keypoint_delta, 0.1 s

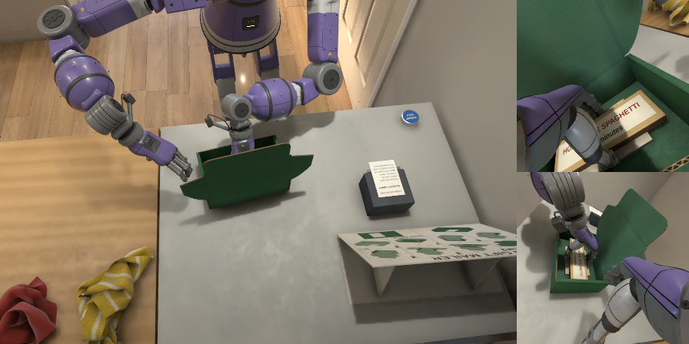R -250 878 474, -1 100 0, 94 1 -33, 96, tips 15 -12 123, 21 106 124, 4 106 125, -12 107 121. L -56 1003 505, -1 100 0, -24 -1 97, 65, tips 15 -5 124, 21 -85 125, 4 -86 125, -12 -87 122. Base. Camera 1030, -1 89 46, 100 1 0

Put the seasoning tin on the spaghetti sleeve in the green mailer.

Rt500500500i500500500m500500500r500500500 L500500500499500505501500495t500502500i500497500m500497500r500498500 B500500500
